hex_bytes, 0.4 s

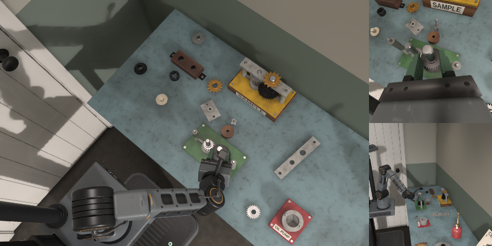R -1 1146 236, 18 57 80, 98 -2 -20, 37. Base. Camera 1251, -9 95 29, 100 10 0

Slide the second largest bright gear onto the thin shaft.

635A225566487DD93D8C5800800800
